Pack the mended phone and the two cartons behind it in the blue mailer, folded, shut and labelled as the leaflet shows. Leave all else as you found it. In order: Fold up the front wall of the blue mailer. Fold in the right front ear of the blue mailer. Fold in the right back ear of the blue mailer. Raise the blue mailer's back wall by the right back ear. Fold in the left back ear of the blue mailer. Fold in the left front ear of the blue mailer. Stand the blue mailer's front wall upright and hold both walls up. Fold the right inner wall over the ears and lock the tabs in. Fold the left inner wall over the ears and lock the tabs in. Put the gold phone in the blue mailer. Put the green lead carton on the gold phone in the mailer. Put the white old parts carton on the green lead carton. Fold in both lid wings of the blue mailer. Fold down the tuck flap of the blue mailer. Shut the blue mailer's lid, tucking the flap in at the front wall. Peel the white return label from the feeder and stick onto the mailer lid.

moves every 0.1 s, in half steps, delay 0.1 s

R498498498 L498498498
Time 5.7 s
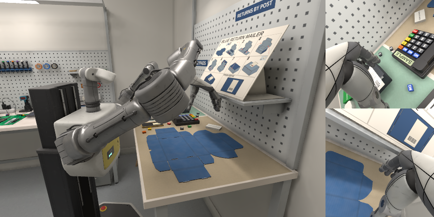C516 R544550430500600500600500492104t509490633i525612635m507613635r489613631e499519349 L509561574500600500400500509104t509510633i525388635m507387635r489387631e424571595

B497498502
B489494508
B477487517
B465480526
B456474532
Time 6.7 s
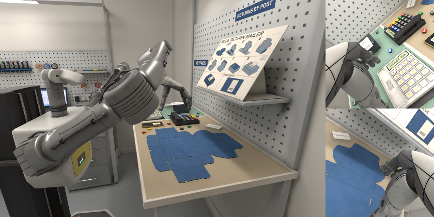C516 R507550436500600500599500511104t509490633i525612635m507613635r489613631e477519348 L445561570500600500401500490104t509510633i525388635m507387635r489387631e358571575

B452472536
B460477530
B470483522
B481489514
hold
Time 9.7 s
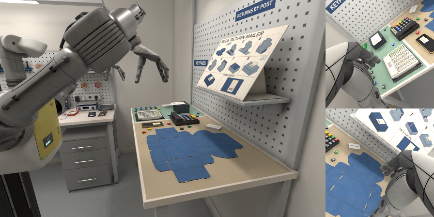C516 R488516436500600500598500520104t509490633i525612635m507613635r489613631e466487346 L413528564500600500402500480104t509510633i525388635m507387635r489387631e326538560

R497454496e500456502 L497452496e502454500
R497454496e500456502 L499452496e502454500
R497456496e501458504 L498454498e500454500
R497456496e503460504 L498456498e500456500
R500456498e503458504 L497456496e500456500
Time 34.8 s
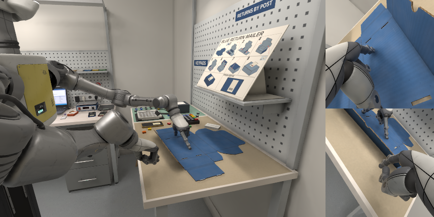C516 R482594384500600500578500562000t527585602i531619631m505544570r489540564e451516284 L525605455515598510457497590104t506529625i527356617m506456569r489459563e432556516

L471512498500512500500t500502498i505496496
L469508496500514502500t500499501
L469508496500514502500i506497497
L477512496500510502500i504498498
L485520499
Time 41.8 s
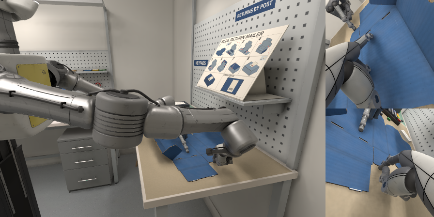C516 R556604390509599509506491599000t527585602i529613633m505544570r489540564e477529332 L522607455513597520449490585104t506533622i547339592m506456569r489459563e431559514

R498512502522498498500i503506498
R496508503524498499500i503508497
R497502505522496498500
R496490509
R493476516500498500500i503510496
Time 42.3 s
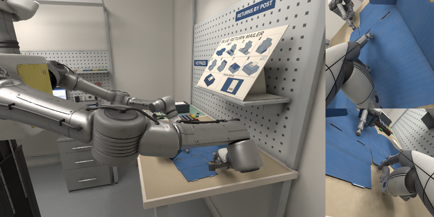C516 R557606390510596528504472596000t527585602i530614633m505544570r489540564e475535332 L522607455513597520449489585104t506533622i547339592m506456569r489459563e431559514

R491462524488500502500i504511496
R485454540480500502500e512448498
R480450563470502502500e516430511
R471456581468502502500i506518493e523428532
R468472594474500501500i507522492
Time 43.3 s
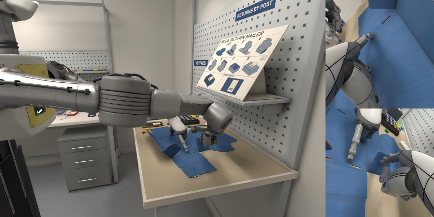C516 R548598416508600503506496600000t527585602i534632624m505544570r489540564e480521341 L521608456512597519447490584104t506535620i549338591m506456569r489459563e430560515

R500478498i503500500
R504438489499494496500i501496503
R507422493500486488500i500494504
R504428501502480479500i495492505e500464482
R504438507504478477500i494491505e499472484
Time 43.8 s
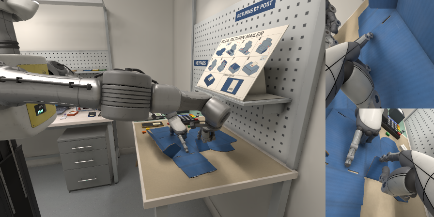C516 R549588417514599503499497600000t527585602i538630626m505544570r489540564e480513337 L521608456513597519447490584104t506535620i548338591m506456569r489459563e430560515

R502456510502480481500i495492504e498482490
R501478506502488489500i497494502
Ri499496501
hold
R500502500
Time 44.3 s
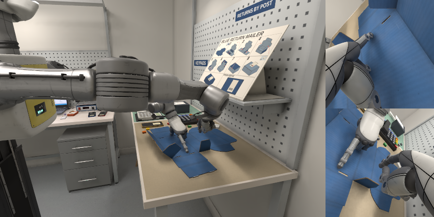C516 R550581418525597507488496599000t527585602i531619631m505544570r489540564e479511335 L521608456513597519447490584104t506535620i548338591m506456569r489459563e430560515

hold
hold
R502502498
hold
hold
R500502500
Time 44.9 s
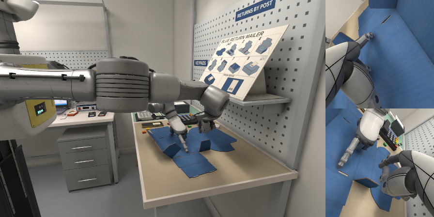C516 R550581418525597507488496599000t527585602i531618631m505544570r489540564e479511335 L521608456513597519447490584104t506535620i548338591m506456569r489459563e430560515

hold
Lt500497503i500502504
L498508498t500499501i500501501
L496494501496502499500t500499500i500500499
L491482506491502496500t500501500
L484470513485506495500
L475464519480510494500t500501500i501499499
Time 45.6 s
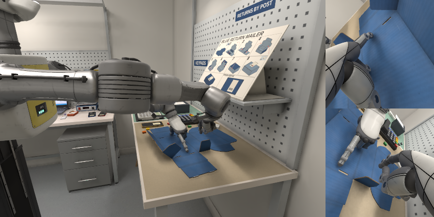C516 R551582418524597507488495599000t527585602i531618631m505544570r489540564e479511334 L521606456514598516448493585104t506534621i548338590m506456569r489459563e428560518

L472466524480512494500t500495503i490505513m500499503r500499503
L481478518487508496500t501488506i480522530m501499506r500499505
Lt502484508i478532534m501499506r500499505
Lt502485507i484528524m501499506r500498504
Lt501490505i489525515m500498505r500499503
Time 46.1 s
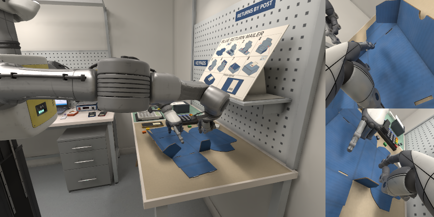C516 R550581418525597507488496599000t527585602i531618631m505544570r489540564e479511334 L517600460517598504454505588094t508519629i526364623m507455575r489458569e423559525

Lt501494502i493517508m500498504r500499502
L496498499i496512505
Lt499508497i508492496m499501493r500502494
Lt498516493i508493497r500502494
Lt498516493i506494498m499502493r500502494
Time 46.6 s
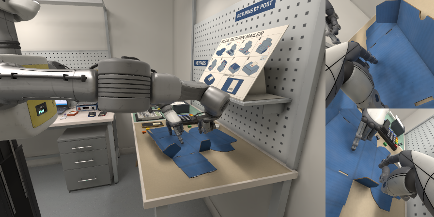C516 R550581418525597507488496599000t527585602i531618631m505544570r489540564e479510334 L517600460517598504453504588086t508519629i524380632m506454574r489458566e423559525

Lt499513493i502494497m500502495
Lm500502497
Li501494497
Li501494497
Li500494497
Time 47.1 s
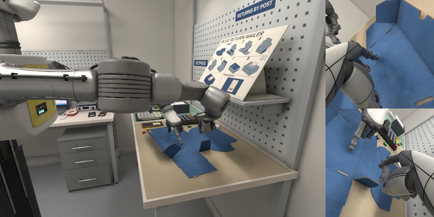C516 R550581418525597507488496599000t527585602i531618631m505544570r489540564e479511334 L517600460517598504453504588100t506532622i526376630m506457569r489459563e423559525

Li500494496
Li500494496
Li501494496
hold
Li501494496
L500504498i500494496
L501518494i500494496
L500526492i500494496
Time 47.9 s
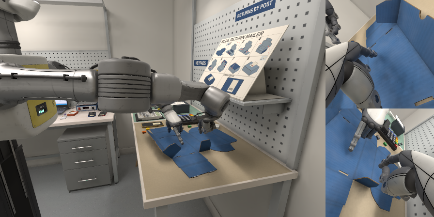C516 R550581418525597507488496599000t527585602i531618631m505544570r489540564e479511334 L517601459517598504453504588104t506532622i526368625m506457569r489459563e423560524

L499524494i501494496
R495498495 L498516492500502500500i501494496
R492498489500504500500 L501512484498508500500t501496503i501495496
R489498484500506500500 L503510475498512500500t500494504
R488498482500506500500 L504508469496514501500t501493505i501495496
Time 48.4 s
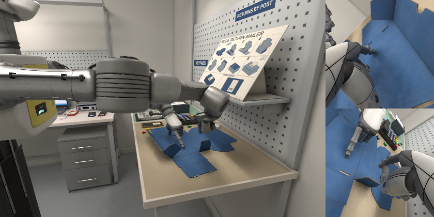C516 R549581416525597507490496599000t527585602i531618631m505544570r489540564e479510332 L518605457517598505457503590104t506535620i527361621m506457569r489459563e426560521

R490498480500506500500 L504508467496514499500t501492506
R488498480500506500500 L504508467496514499500t501491506i501495495
R488498482500506500500 L502510469496514499500t501492505i500499499
R488498482500506500500 L501514473494512499500t501494504i500501501
R488498482500506500500 L502518479494508499500t501494504
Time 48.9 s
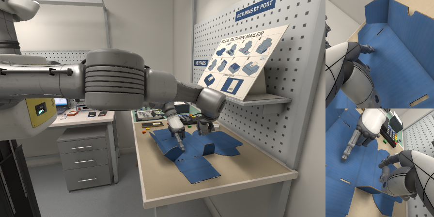C516 R547581412525597506495496600000t527585602i531618631m505544570r489540564e477507326 L519605449517598505467501594104t506534621i528358618m506457569r489459563e430558516

R488496482500504500500 L500526488i500499499
R491500485500504500500 L496530493i500498498
R496500491 Lt501491506i501496496
Lt501490507i502495495
Lt501489508i503495496
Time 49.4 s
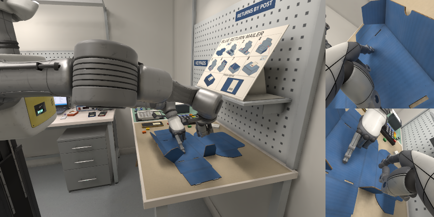C516 R545581408526597505499495600000t527585602i531618631m505544570r489540564e476505322 L520606447518598505469501595104t506536619i526357617m506457569r489459563e431558514

Lt501487508i504495495
hold
L495526497488502500500t501494504i499512510
R502498502 Lt500494504i497510508
Lt501493505i497511509
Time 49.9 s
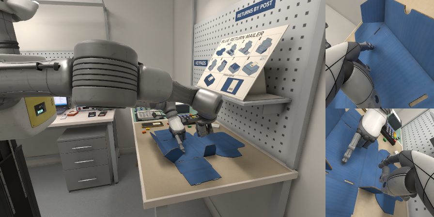C516 R545581408526597505498496600000t527585602i531618631m505544570r489540564e476505322 L520606448517598507469499595104t506533622i529354615m506457569r489459563e432558514

Lt501491506i497511509
Lt501487508
R500500500 Lt502486509
hold
Rt499494507i498500501m501500499 Lt502484510
Rt494476523i493498502m501500502r500501501
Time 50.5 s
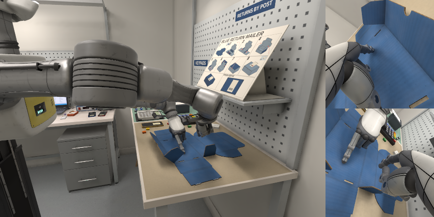C516 R545580408526597505498496600000t527585602i531619631m505544570r489540564e476505322 L520606447518598505470501595104t506536619i527357618m506457569r489459563e431558514

Rt486436534i490495503m501501504r500501503
Rt485423525i489494503m501503507r500502506
Rt490441508i492495501m501502506r500502506
Rt494463496m500502506
Rr500501502
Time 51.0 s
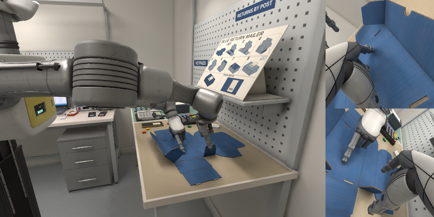C516 R545580408526597505498496600058t511504636i517610635m507546577r489543570e476505322 L520606447518598505470501595104t506536620i527357618m506457569r489459563e431558514

hold
Rt500501500i500502500 Lt500495504
R503502505498498500500t501506501i500498500 L498528498494500501500t501494504
R506506509498494502500t501506500 L498528498496500503500t501493505
R509508513498492502500i500496500 L498528498498500502500t501491506
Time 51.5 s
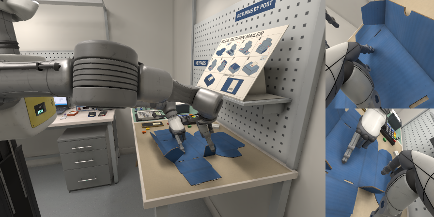C516 R545580409525597504497496600064t510496634i516606636m507547580r489543571e477506324 L520606447518598505470501595104t506536619i526357618m506457569r489459563e432558514

R508510511498494502500t501503500i500496500 L498530498500498502500t501490507
R509508513498494502500t501505500i500496500 L498530498503498504500t501489508
R508510511498492502500t501505500i500496500
R509510513498492500500t501504500i500497500 L498530498503500504500
R508510511498494500500t501505500i500497500
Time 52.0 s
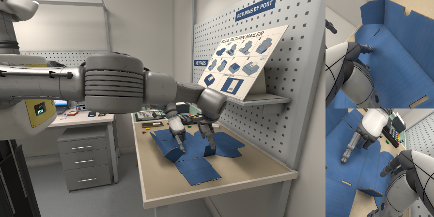C516 R547583412523597505490497599054t511503634i517599636m507547580r489543571e478511330 L520606447517598506470499595104t506535620i526356616m506457569r489459563e432558514

R511508512500494502500t501505500i500497500
R510510510500494502500t501505500i500497500
R510512510498494502500t501505500i500497499
R510510510498494500500t501504500i500497499
R510510510498492500500t501504500i500496500
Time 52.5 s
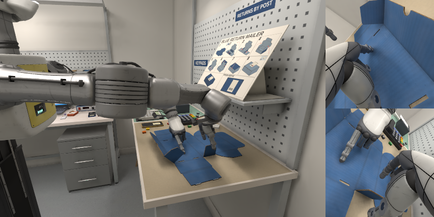C516 R549585415522597505484498599043t512511634i517594635m507547580r489543571e480514336 L520606447517598506470499596104t506535620i525356616m506457569r489459563e432558514

R510510510500494502500t501504500i500494500
R510510510500494502500i500494500
R510512508498494500500t500503500i499495500
R508512509498496500500i499495500
R507512505i500495500e503508526
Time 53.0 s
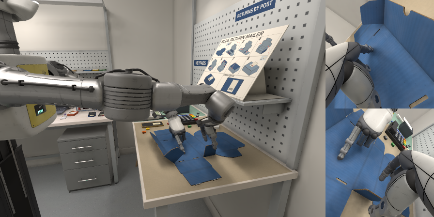C516 R551588418520598506479499598035t513515634i516586635m507547580r489543571e480518344 L520606447517598506470499596104t506535620i525356616m506457569r489459563e432558514

R507512503t500501500i500495500e503502524
R508510500t500502500i500495500e502504522
R508510500t500503500i500495500
R508512500500498500500t500503500i500496500
R508512500t501504500i500496500
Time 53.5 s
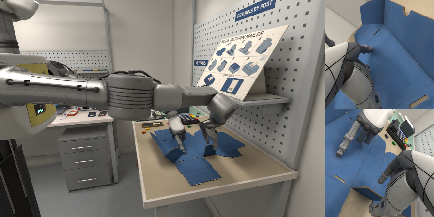C516 R553590419520598505479499598029t513518634i516579635m507547580r489543571e481519348 L520606447517598506470499596104t506535620i525356616m506457569r489459563e432558514

R508512500t501504500i500496500
R504510501t501504500i500496500
Rt501504500i500496500
Rt501504500i500496500
Rt501504500i500495500
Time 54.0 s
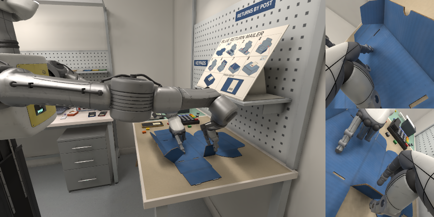C516 R554592419520598506478499598020t514524634i517573635m507547580r489543571e481521350 L520606447517598506470499596104t506535620i525356616m506457569r489459563e432558514

Rt501504500i500495500
Rt501504500i500495500
Ri500495500
Rt500503500i500495500
Rt500503500i500495500
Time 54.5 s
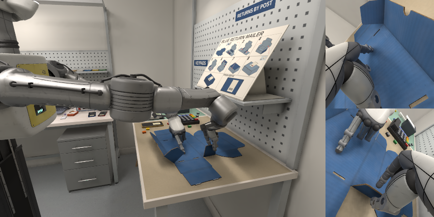C516 R554592419520598506478499598011t515529634i517566636m507547580r489543571e481521350 L520606447517598506470499596104t506535620i525356616m506457569r489459563e432558514

Rt501504500i501495500
Rt501504500i501495500
Rt501504500i501495500
Rt500504501i500495500
Rt500504501
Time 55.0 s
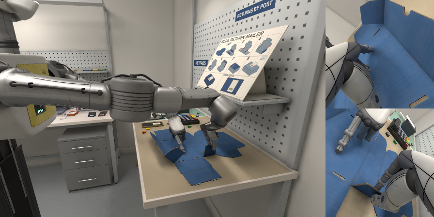C516 R554592419520598506478499598001t516535634i518558636m507547580r489543571e481521350 L520606447517598506470499596104t506535620i525356616m506457569r489459563e432558514

Rt501505500
Rt501507500
Rt500503499i500499499
Rt501511496i502487495m500500498r500500499
R502502498t502522491i504476489m500500496r500500497
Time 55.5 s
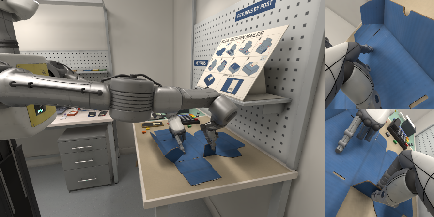C516 R554592419520598506478499598000t517540634i518555635m507547580r489543571e481521350 L520606447517598506470499596104t506535620i525356616m506457569r489459563e432558514

R501502496t503530486i506469484
R501502496t503530486m500500497r500500497
Rt503529486m500500497r500500497
Rt503529487m500500497r500500497
Rt503529487m500500497r500500497
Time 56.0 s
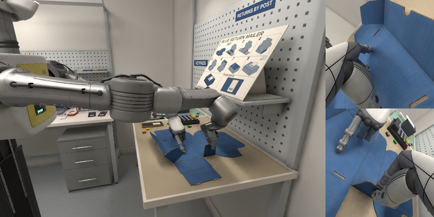C516 R554592419520598506478499598000t517541634i518554635m507547574r489544566e481521350 L520606447517598506470499596104t506535620i525356616m506457569r489459563e432558514

R495498495503500493500t503529487m500500497r500501497
R480488490506500480500t503529486m500500497r500501497
R464482483510500469500t503529486m500500497r500501497
R451484479511500463500t503529487m500501497r500501498
R449488481511500465500t503529487e480452410
